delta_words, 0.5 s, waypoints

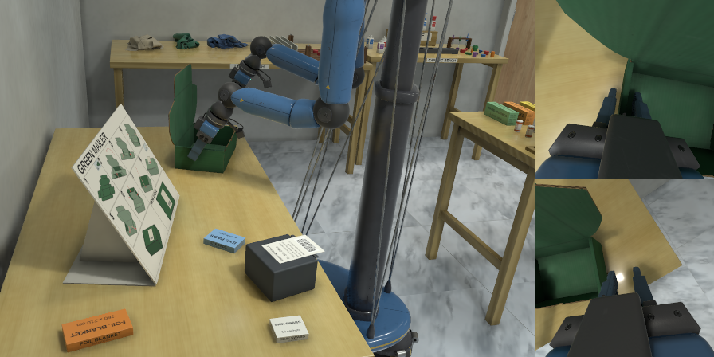R -105 526 1826, -47 88 6, 13 0 99, 30. L -189 614 1525, -47 88 5, 11 1 99, 30. Base. Camera 671, 3 41 91, 100 -6 0

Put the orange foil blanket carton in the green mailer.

R right 1 up 1 away 3 tipaway 0 L right 2 up 78 near 72 tipaway 1 ccw 5 tipright 1 B500500500
